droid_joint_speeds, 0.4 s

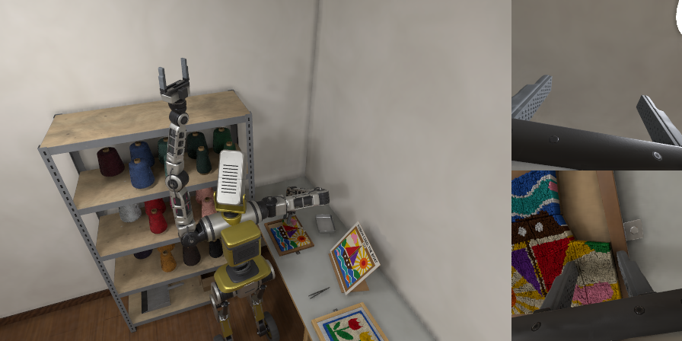R joints 88 105 -116 112 -84 71 -77, 217 -438 37, -15 26 -96, 97 -15 -19, 52. L joints 166 1 -51 21 115 14 78, 111 142 1155, -8 -5 100, -58 81 -1, 110. Torso joints 421. Base. Camera -1026 360 1473, 74 -35 -58, -44 -90 -3

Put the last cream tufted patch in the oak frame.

[0.13, 0.37, 0.09, 0.29, -0.19, -0.13, -0.06, 0.38, 0.00, 0.00, 0.00, 0.00, 0.01, 0.00, -0.01, 0.00, 0.000, 0.000, 0.000, 0.000]
